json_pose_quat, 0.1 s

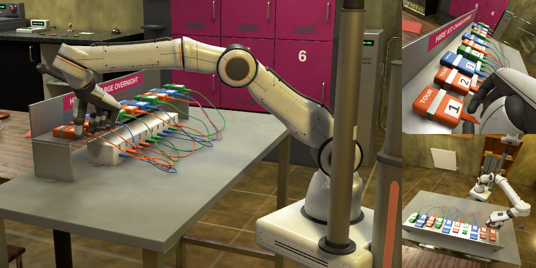R 637 407 944, 20 8 -98, 34 -94 0, 5, tips 23 48 154, 25 85 156, 9 63 94, -14 58 82, -31 58 74. Base. Camera -723 1224 1401, 70 -66 -28, -68 -73 0
{"arm": {"position": [0.637, 0.407, 0.944], "rotation": [0.020, -0.979, -0.171, -0.108], "gripper": 0.005, "thumb": [0.023, 0.048, 0.154], "index": [0.025, 0.085, 0.156], "middle": [0.009, 0.063, 0.094], "ring": [-0.014, 0.058, 0.082], "little": [-0.031, 0.058, 0.074]}, "base": [0.000, 0.000, 0.000]}

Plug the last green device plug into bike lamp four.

{"arm": {"gripper": 0.006, "thumb": [0.024, 0.046, 0.155], "index": [0.025, 0.087, 0.156], "middle": [0.009, 0.062, 0.099], "ring": [-0.014, 0.058, 0.088], "little": [-0.030, 0.056, 0.079]}}
